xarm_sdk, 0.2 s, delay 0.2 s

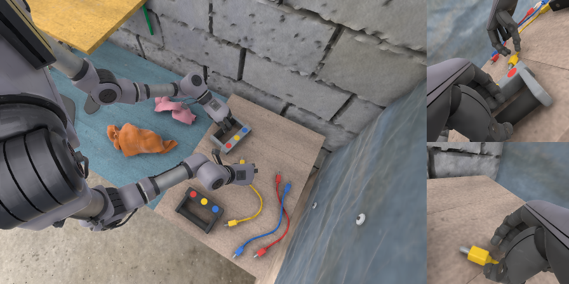R 437 -234 32, 26 25 -93, 83 -54 9, 27, tips 15 26 124, 22 68 125, 5 67 125, -11 40 66, -27 38 59. L 467 -39 40, 19 -26 -95, -17 94 -29, 31, tips 15 -24 124, 22 -69 126, 5 -70 125, -11 -40 66, -27 -38 59. Base. Camera 196 -419 917, 21 35 -91, 84 -54 -2
right.set_servo_cartesian([436.6, -234.2, 32.3, 174.6, -20.9, 58.8])
right.set_gripper_position(238)
right.move_thumb(15.2, 25.9, 124.4)
right.move_index(22.4, 68.1, 124.9)
right.move_middle(5.0, 67.5, 125.2)
right.move_ring(-11.3, 39.9, 66.1)
right.move_little(-27.0, 37.6, 59.5)
left.set_servo_cartesian([467.3, -39.2, 39.7, -162.9, 7.9, -167.3])
left.set_gripper_position(274)
left.move_thumb(15.2, -23.6, 124.3)
left.move_index(22.5, -69.4, 125.6)
left.move_middle(5.0, -69.8, 125.2)
left.move_ring(-11.3, -39.8, 66.0)
left.move_little(-27.0, -37.6, 59.5)
base.move(0.0, 0.0, 0.0)

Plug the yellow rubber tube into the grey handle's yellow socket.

right.set_servo_cartesian([442.1, -224.9, 13.8, 174.8, -20.8, 58.7])
right.set_gripper_position(105)
right.move_thumb(15.3, 33.4, 124.4)
right.move_index(22.1, 60.9, 125.0)
right.move_middle(5.0, 58.9, 125.3)
right.move_ring(-11.3, 39.9, 66.0)
right.move_little(-27.0, 37.6, 59.8)
left.set_servo_cartesian([467.1, -38.3, 22.2, -162.8, 8.2, -167.5])
left.set_gripper_position(56)
left.move_thumb(15.2, -33.0, 122.6)
left.move_index(22.1, -61.0, 124.0)
left.move_middle(5.0, -62.5, 124.2)
left.move_ring(-11.2, -39.8, 65.3)
left.move_little(-27.0, -37.6, 59.8)
base.move(0.2, 0.0, 0.0)
